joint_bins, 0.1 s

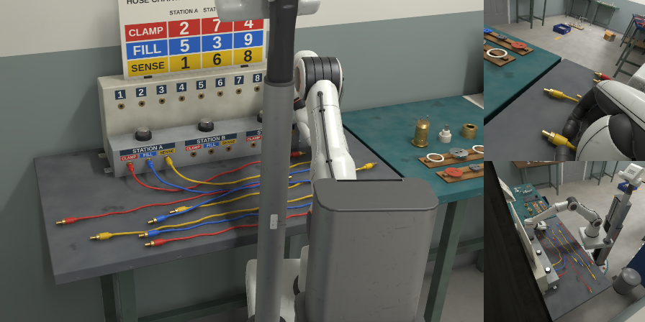R joints -4 44 73 -67 115 133, 644 -113 -1, 15 -32 -94, -90 -43 0, 5, tips 25 47 154, 25 86 156, 9 61 105, -14 57 93, -31 55 84. Torso joints 451. Base. Camera -1028 272 926, 87 -5 -49, -5 -100 2

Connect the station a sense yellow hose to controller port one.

128 129 128 129 127 129 1 128 123 130 127 132 130 128 128 131 128 128 131 128 127 130 128 128 128 128
